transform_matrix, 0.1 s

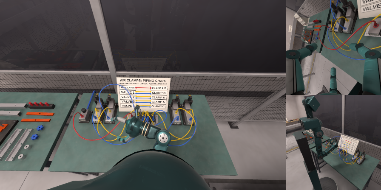R 329 192 284, 13 78 -62, -11 -61 -79, 98, tips 0 -57 152, 50 29 153, -50 29 153. Base. Head 13 51. Camera 104 17 869, 61 14 -78, 22 -97 0
matrix: 0.984 -0.115 0.135 0.329 -0.177 -0.605 0.776 0.192 -0.007 -0.788 -0.616 0.284; gripper: 0.098; thumb: 0.000 -0.057 0.152; index: 0.050 0.029 0.153; middle: -0.050 0.029 0.153
base: 0.000 0.000 0.000
head: 0.225 0.889

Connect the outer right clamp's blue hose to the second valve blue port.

matrix: 0.984 -0.112 0.136 0.332 -0.176 -0.613 0.770 0.191 -0.003 -0.782 -0.623 0.283; thumb: 0.000 -0.055 0.152; index: 0.049 0.028 0.153; middle: -0.049 0.028 0.153
head: 0.227 0.889
